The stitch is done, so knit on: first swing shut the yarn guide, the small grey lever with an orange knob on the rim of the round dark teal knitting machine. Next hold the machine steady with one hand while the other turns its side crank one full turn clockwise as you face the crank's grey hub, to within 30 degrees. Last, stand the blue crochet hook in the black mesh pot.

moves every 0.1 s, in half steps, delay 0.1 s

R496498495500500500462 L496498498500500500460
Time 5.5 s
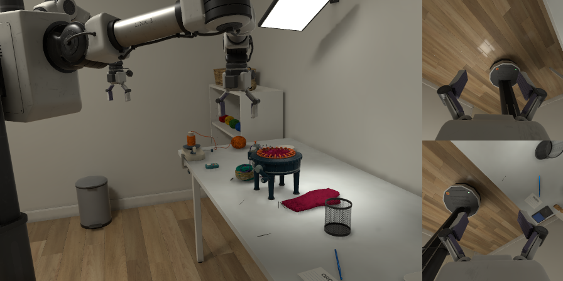C514 R519549529500600500587500450096e508477453 L393552684500600500586500450096e359454626

R494496505504504502500 L504498492498500497460
R490492517510508503500 L516500481491498491460
R486488535516514506500 L531500468485496486500
R483484552521520509500 L545500456479496481500
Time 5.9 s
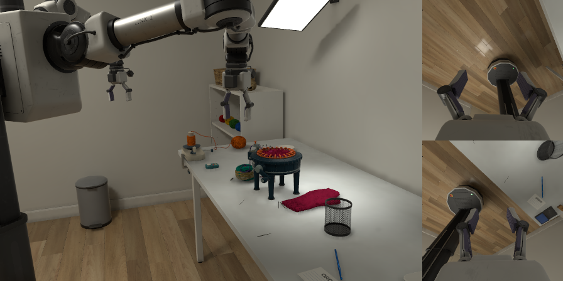C514 R518548533498600505584505446058e508472454 L396552680505600495587493451086e360455626

R481482563525526511500 L554496449474496477463
R483480569528528512500 L559494448471496474500
R486478569528528512500 L561488448472496471500
R489476570528530512500 L564484449472496468500
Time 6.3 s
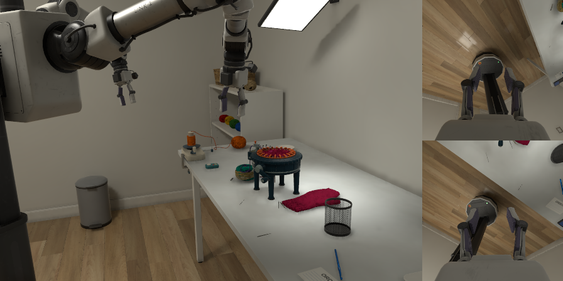C514 R515545546493597523572521434058e507460462 L408552670521595478586471457049e362456625

R491476570528530512500 L565478453474496467500
R494476571530530511500 L565476456477496468500
R497474571529530509500 L562472460478496466500
R499472570529530509500 L562468463478496466500
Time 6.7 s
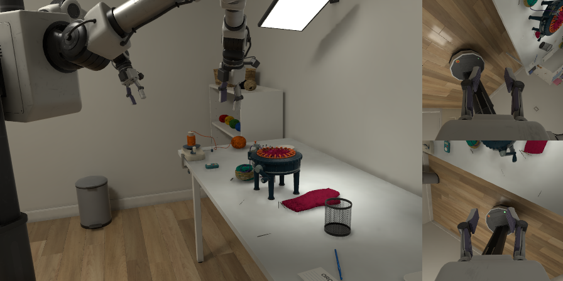C514 R515541561493591542555538426058e505451471 L422547662541584464578448465049e364458625

R501472570527530507500 L561462468479496464500
R506472570527532507500 L561460471479496464500
R509472567527532507500 L556456475482496464500
R511472566529532506500 L555454478483496463500
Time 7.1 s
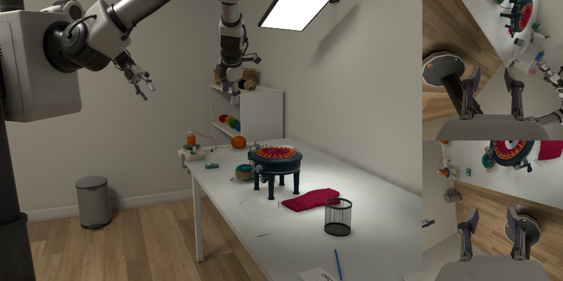C514 R516536575499582558536554424058e503444482 L434540656559567455564427476049e366460624

R511472563530530503500 L553450481483494463500
R512470561530530503500 L551450485485494462500
R513470559531530505500 L546446489488494462500
R514470557530530503500 L543444491488494462500
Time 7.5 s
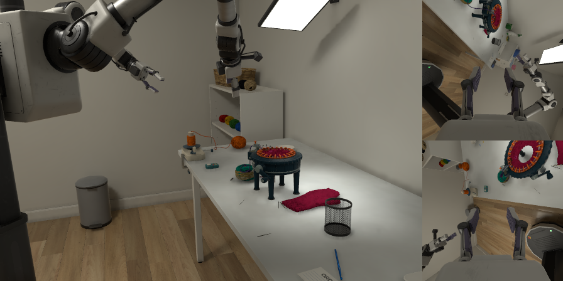C514 R520530589510570571519569430058e500439493 L445530653575546452545412486049e368461624

R512470555530530503500 L541442495488492462500
R514468554531530502500 L538444498489492461500
R515468551533528501500 L533442501490492463500
R515468548532528499500 L531442505490490463500
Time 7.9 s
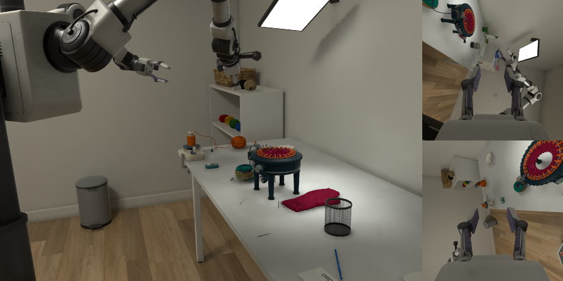C514 R523526599522557579506580441058e497437502 L453521653585525453525403493049e369462623

R517468547532528497500 L532444504492490464500
R514468544532526497500 L534450500494490467500
R512468541534524495500 L535464494495492476500
R510466537534524495500 L535482487
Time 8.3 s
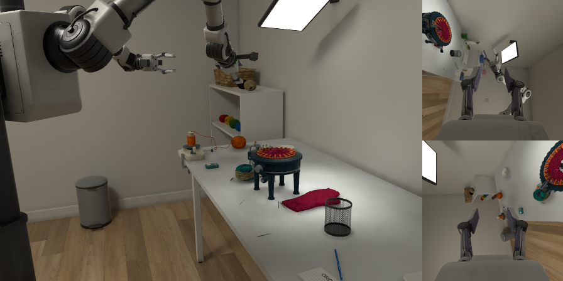C514 R527519610539536585497592462058e492435518 L461510653591502459502400500049e373465622

R505466534533524494500 L525494487
R501466532534522493500
R497468527534520493500
R494472522533520491500
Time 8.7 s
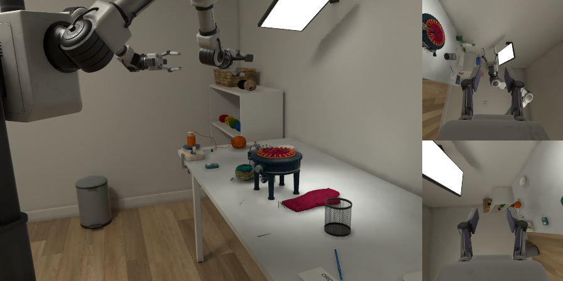C514 R529514615552518584496598482058e487436529 L465509652591500459500400500049e375466620

R493476515527516493500
R494480509520512493500
R496486505514506495500
hold
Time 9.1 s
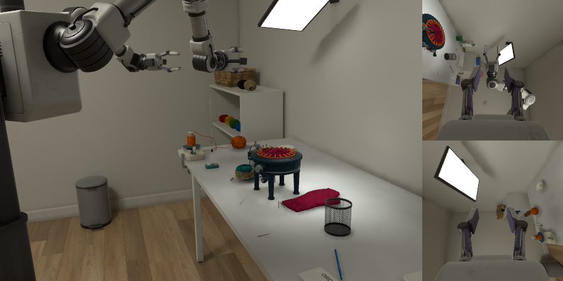C514 R528509619561500580500600499058e481439541 L465509652591500459500400500049e375466620

L496498495
hold
R496498498 L496498498
hold
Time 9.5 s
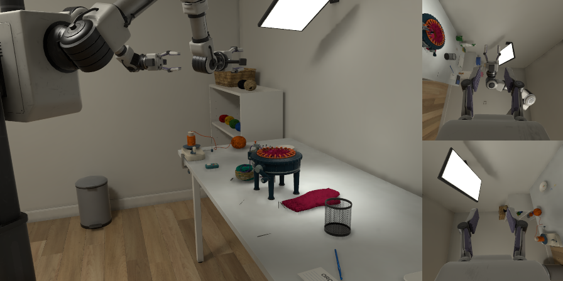C514 R528509619561500580500600500058e481439541 L465509652591500459500400500049e375466620

hold
R496496498 L493498497
R493496497 L490496497
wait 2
R497496500
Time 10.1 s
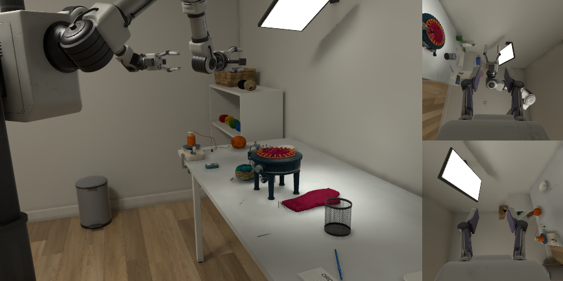C514 R528509619561500580500600500058e481439541 L464509652591500459500400500049e374465620

hold
hold
R496500498 L496502498
R496506498e499514506 L496506498e501524504
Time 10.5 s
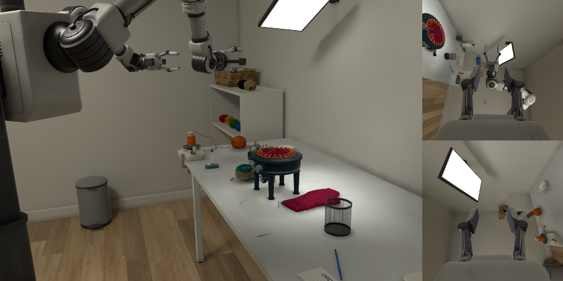C514 R528509619561500580500600500058e481439541 L465509652591500459500400500049e374466620

R496514498e497522507 L496514498e501530504
R497522500e499528506 L496520498e501538504
R497526500e497534507 L496526498e501542504
R497534500e499542506 L496536498e501550504
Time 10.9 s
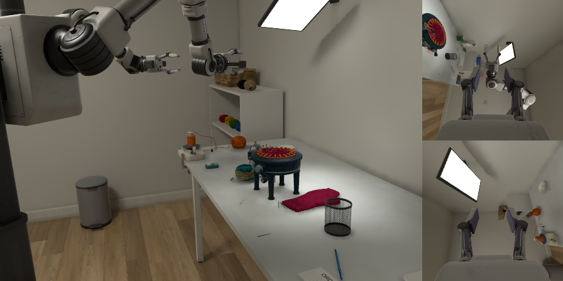C514 R528513619561500579500600500058e481444541 L465513652591500459500400500049e374470620

R496540498e499546506 L496542498e501556504
R496546498e500552507 L496546498e502560506
R496552498e501556512 L496552498e502564506
R497550500e501554512 L496550498e502564506
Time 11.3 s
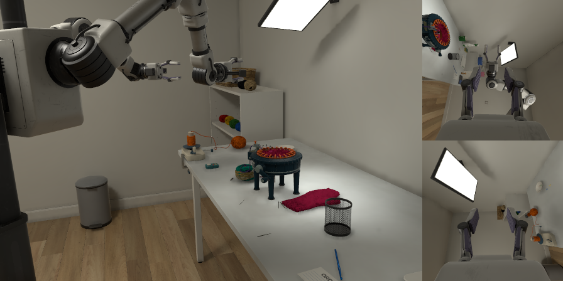C514 R528522619561500579500600500058e481453542 L465522652591500459500400500049e375480621

R497546500e499552508 L496546498e502560506
R496544498e499550506 L496544498e501558504
R496542498e499550506 L496542498e501558504
R496542498e499548506 L496542498e501558504
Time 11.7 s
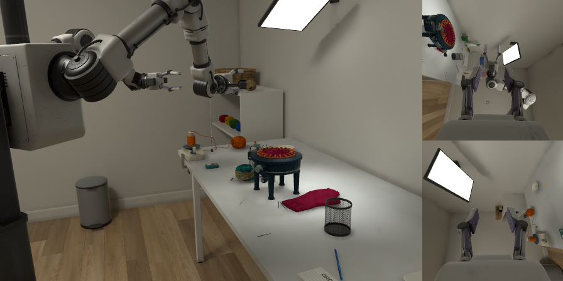C514 R528532619561500579500600500058e481462542 L465532652591500459500400500049e375489621

R497542500e497550507 L496542498e501558504
R497544500e497552507 L496544498e501560504
R497544500e499552506 L496544498e501560504
R496542498e498550504 L496544498e501558504
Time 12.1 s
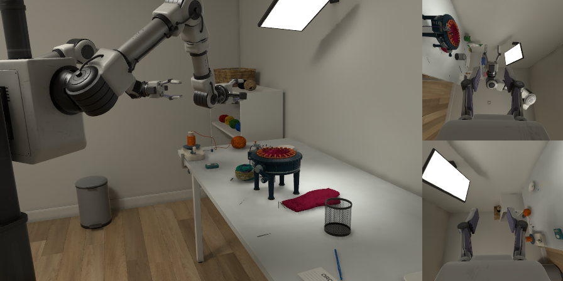C514 R528541619561500579500600500058e481472542 L465541652591500459500400500049e375498621

R496544498e499550506 L496544498e501558504
R496542498e499550506 L496542498e501558504
R497544500e499552506 L496544498e501558504
R497542500e499550506 L496544498e501558504
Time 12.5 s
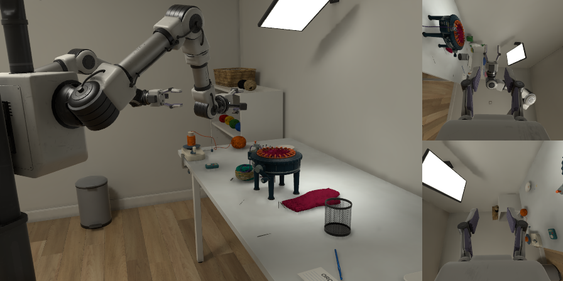C514 R528550619561500579500600500058e481481542 L465550652591500459500400500049e375508621

R497542500e499548506 L496542498e501556504
R496540498e499548506 L496540498e501556504
R496544498e499550506 L496544498e501558504
R496544498e499550506 L496544498e501558504
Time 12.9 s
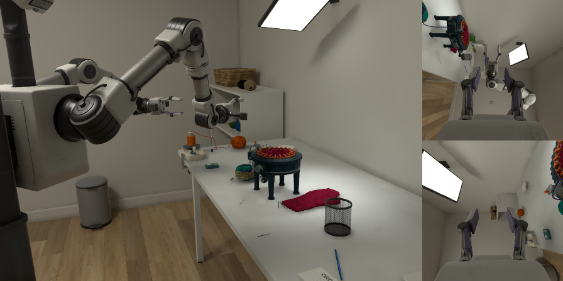C514 R528559619561500580500600500058e481490542 L465559652591500459500400500049e375517621

R497542500e499548506 L497542500e501556504
R497540500e499546506 L497540500e501554504
R499540498e499546506 L496540498e501554504
R499540498e499546506 L496540498e501554504
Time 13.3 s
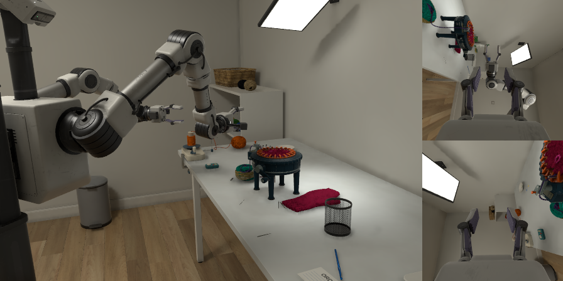C514 R528568619561500580500600500058e481499542 L465568652591500459500400500049e375526621

R497540500e498546504 L496540498e501554504
R496540498e498548504 L496542498e501556504
R496544498e499550506 L496544498e501558504
R497542500e499548506 L496542498e501556504
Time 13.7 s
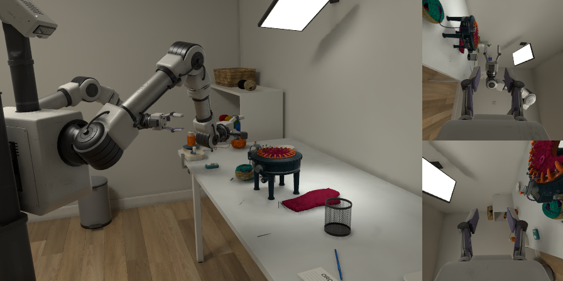C514 R528577619561500579500600500058e481508542 L464577652591500459500400500049e375535621

R497542500e499548506 L497540500e501556504
R497540500e498548504 L497540500e501556504
R498542497e499550506 L496544498e501558504
R499542498e499550506 L496544498e501556504
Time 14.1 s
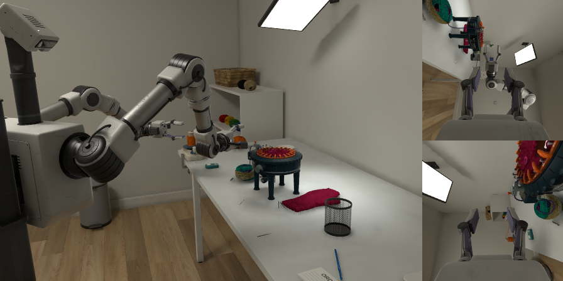C514 R528586619561500580500600500058e481517542 L465586652591500459500400500049e375544621

R497542500e499548506 L496544498e501556504
R497542500e499548506 L497542500e501556504
R496542498e499548506 L496542498e501556504
R497542500e499548506 L496542498e500554503
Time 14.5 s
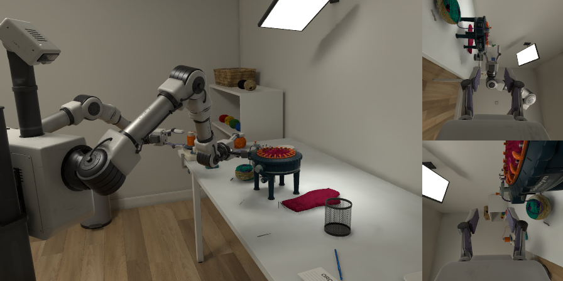C514 R528595619561500579500600500058e481526542 L464595652591500459500400500049e375553621

R497542500e498548504 L498540497e500554503
R497540500e498548504 L499540498e500556503
R498536497e498544501 L497538500e500554503
R499530498e497540500 L496532498e500548503
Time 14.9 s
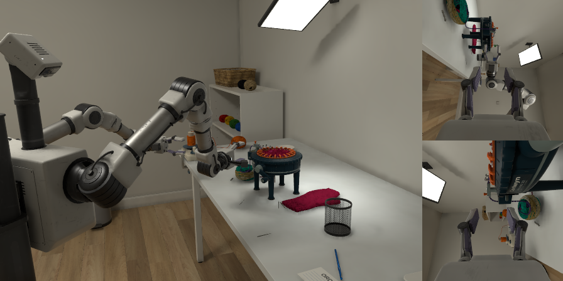C514 R528604619561500580500600500058e481534542 L465604652591500459500400500049e375561621

R497524500e498532501 L496524498e500538503
R497516500e498524504 L498516497e500532503
R497510500 L497510500
hold
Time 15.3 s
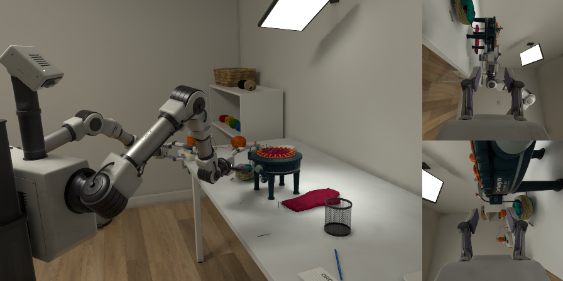C514 R528608619561500580500600500058e480539541 L464609652591500459500400500049e374566620

hold
hold
R498500501
R509500513
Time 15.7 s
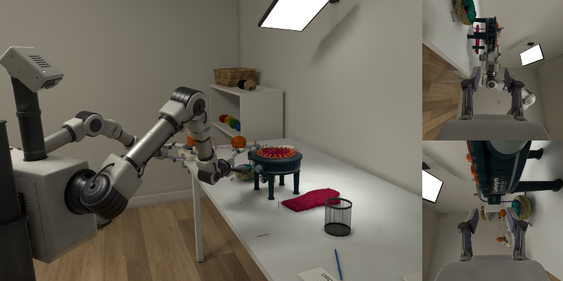C514 R528609619561500580500600500058e480539542 L464609652591500459500400500049e374566621

R521502529
R529504541498502501500
R532504544
R528500539
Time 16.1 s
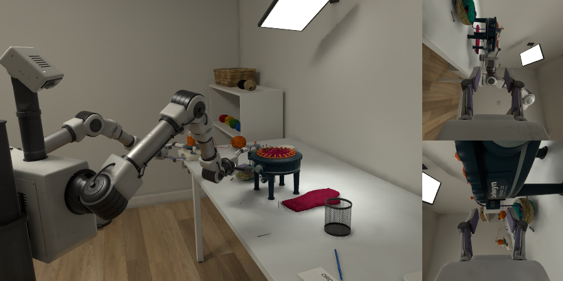C514 R533610626561500579500600500058e480543545 L464609652591500459500400500049e374566621

R522498531
R512498516
hold
hold
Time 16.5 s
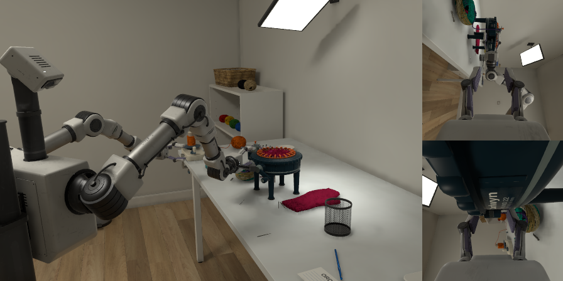C514 R537610630561501579500600500058e480545547 L464609652591500459500400500049e374566621

hold
R497498500500500500462
hold
hold
hold
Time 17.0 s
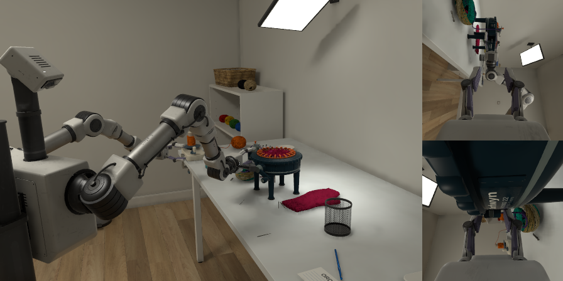C514 R537610630561500579500600500033e480545547 L464609652591500459500400500049e374566621

hold
hold
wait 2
R491498501
R477498506
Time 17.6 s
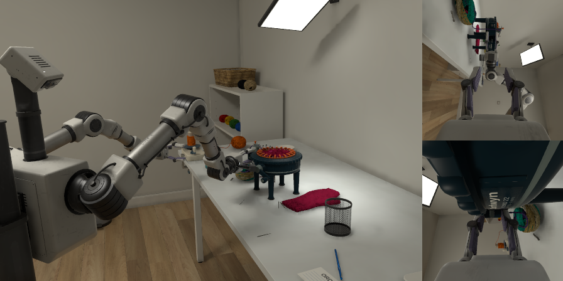C514 R537610630561500579500600500033e480545548 L464609652591500459500400500049e374566621

R462498512
R453498517
R451498518 L496498498
R452498519499500498500
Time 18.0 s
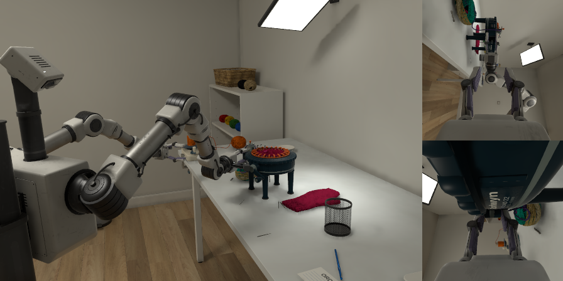C514 R529610633562500579499600500034e474544552 L464609652591500459500400500049e374566621

R454498518499502498500
R453498517499502498500
R459498515499502498500
R464498511500502500500
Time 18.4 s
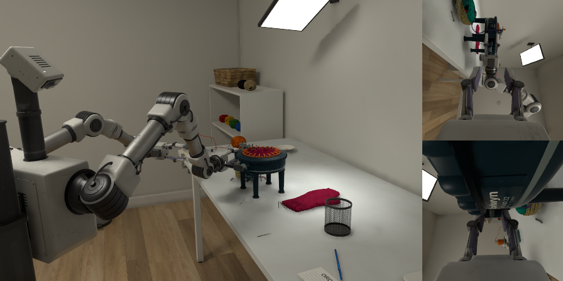C514 R521610636564500577500600500033e465543558 L465609652591500459500400500049e375566620

R476498508
R485498503
hold
hold
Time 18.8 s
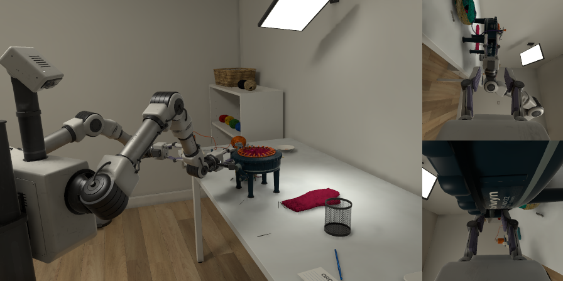C514 R518610637564500577500600500033e462543559 L465609652591500459500400500049e375566621

hold
hold
hold
hold
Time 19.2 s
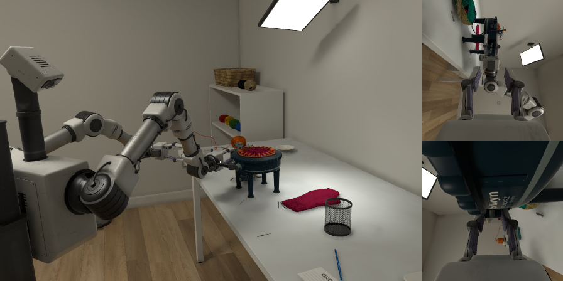C514 R518610637564500577500600500033e462543559 L465609652591500459500400500049e375566621

hold
hold
hold
hold
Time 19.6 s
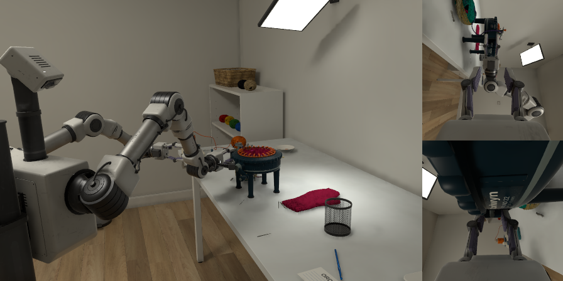C514 R518610637564500577500600500033e462543559 L465609652591500459500400500049e375566621

hold
R493498500
R480498502500502500500
R464496501
R449498497
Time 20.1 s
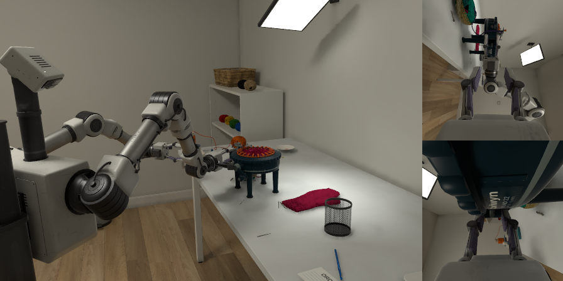C514 R515610638565500576500600500033e459542561 L465609652591500459500400500049e375566621

R447498491
R448498483499498498500
R452498478499496498500 L496498498
R460498479499494498500
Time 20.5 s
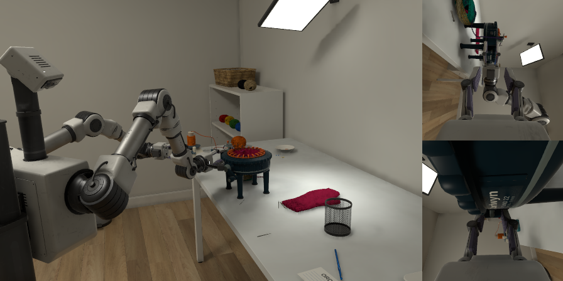C514 R505610635564500577500600500033e450540562 L464609652591500459500400500049e375566621

R470498482
R483498490499498498500 L499498498
hold
hold
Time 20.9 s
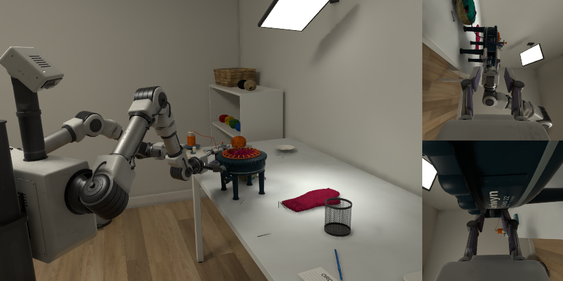C514 R502610633561500579500600500033e448539562 L464609652591500459500400500049e374566621

R498498497
hold
hold
hold
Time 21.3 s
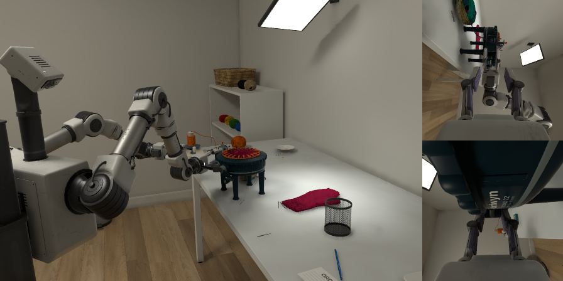C514 R502610633561500579500600500033e448539562 L464609652591500459500400500049e374566621

hold
hold
hold
hold
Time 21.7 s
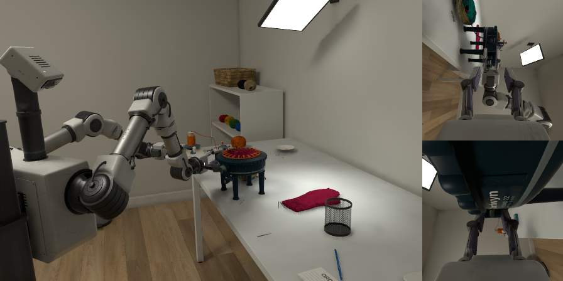C514 R502610633561500579500600500033e448539562 L464609652591500459500400500049e374566621

hold
hold
hold
hold
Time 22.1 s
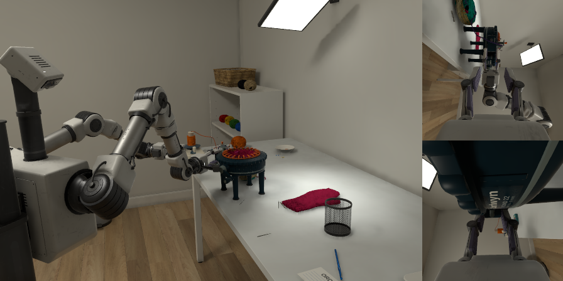C514 R502610633561500579500600500033e448539562 L464609652591500459500400500049e374566621

hold
hold
hold
hold
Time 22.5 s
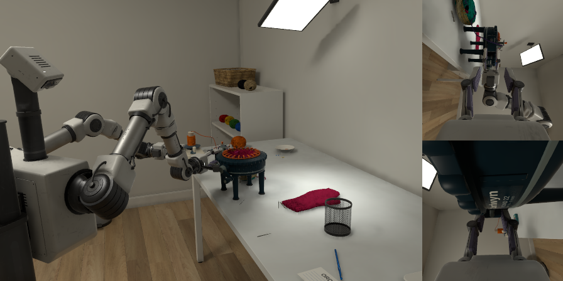C514 R502610633561500579500600500033e448539562 L464609652591500459500400500049e374566621

hold
R498498497500502500524
hold
hold
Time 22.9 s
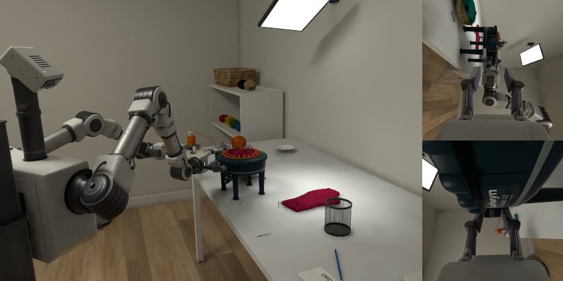C514 R501610633562500579500600500058e448539563 L464609652591500459500400500049e374566621

hold
L499498498
hold
hold
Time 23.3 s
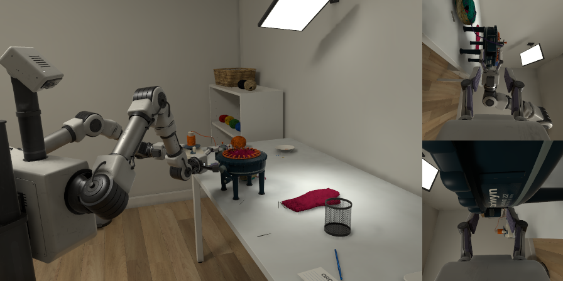C514 R502610633562500578500600500058e448539563 L464609652591500459500400500049e374566621

R489498488
R476498470
R464488450
R456472435
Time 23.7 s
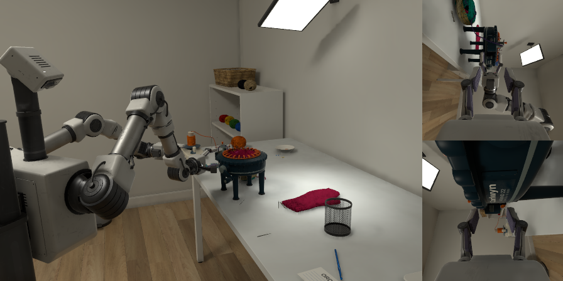C514 R498610628562500578500600500058e444536562 L464609652591500459500400500049e375566621

R467444440
R489414454
R507394465
R512388469
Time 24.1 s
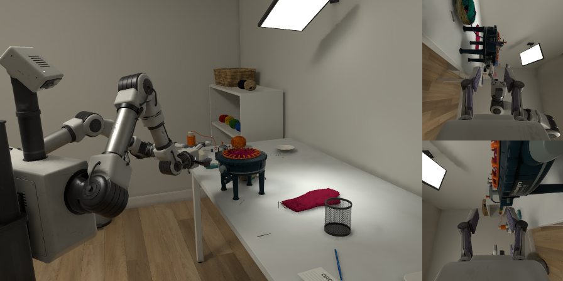C514 R494595618562500578500600500058e438523551 L464609652591500459500400500049e374566621

R517394486493498497500
R525406511485496493500
R532432541476496488500
R534464564470494485500
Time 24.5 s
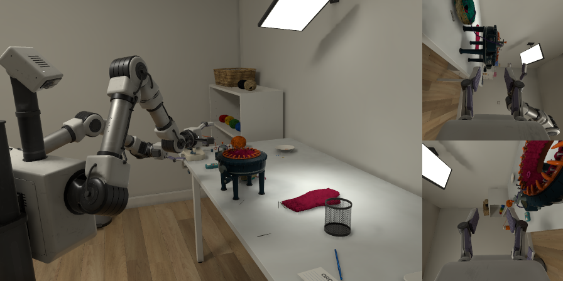C514 R499577620561505579504600491058e438512536 L464609652591500459500400500049e374566621

R530488577464492484500
R528498573464490484500
R523502567465490486500
R522502561465488486500
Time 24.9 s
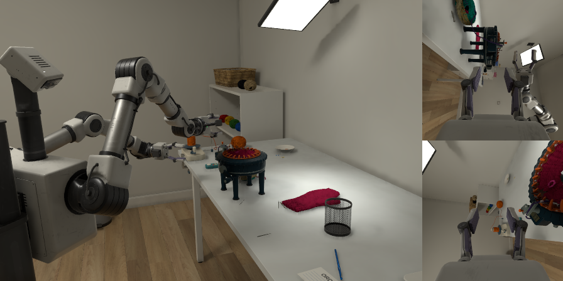C514 R506575634557518580515593468058e443515538 L464609652591500459500400500049e375566621

R518506556465486486500
R517508552466484487500
R515510548466484487500
R514510544466482487500
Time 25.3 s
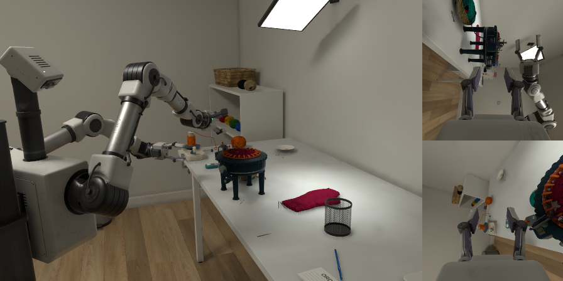C514 R509576644552530580526583451058e446518541 L464609652591500459500400500049e375566621

R510510537468480486500
R509510533469480488500
R508510531469480488500
R505512528469478488500
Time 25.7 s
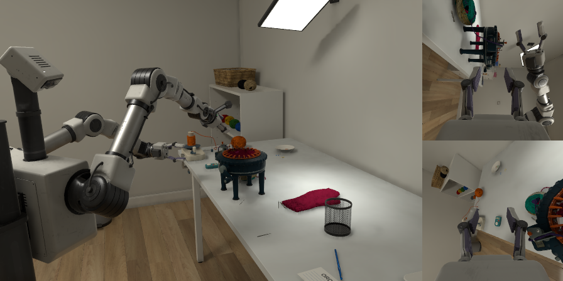C514 R512579653544546577542566437058e452524547 L464609652591500459500400500049e374566621

R504512522470476489500
R501508519471474491500
R501508514473474490500
R499508513475474489500
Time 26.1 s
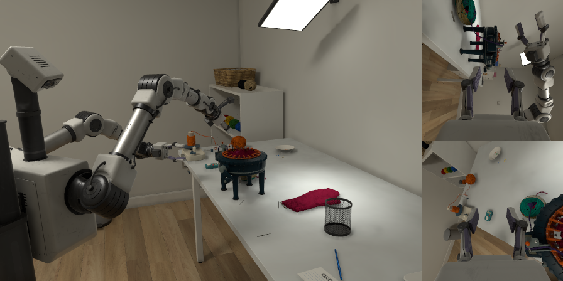C514 R513581657535558573557548434058e456529550 L464609652591500459500400500049e374566621

R500508510475472489500
R497508507474472491500
R497506502476472490500
R496504498476470490500
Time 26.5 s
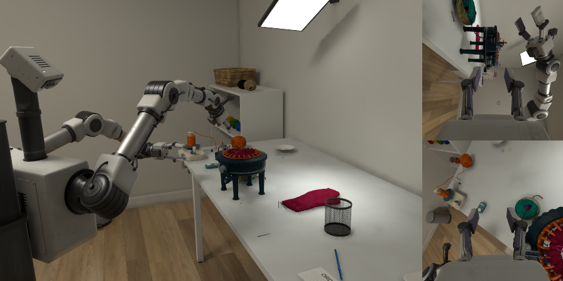C514 R513583659526569568573532439058e460534554 L464609652591500459500400500049e374566621

R496504495479470491500
R495502494479470491500
R493502490480468492500
R493498487480468492500
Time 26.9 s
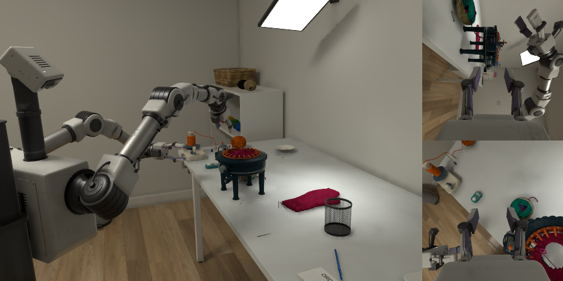C514 R513584658516578561586519453058e463540556 L464609652591500459500400500049e374566621

R494496485480466492500
R493494480481466491500
R492494476483466493500 L508498494
R490492473484466494500 L522498486
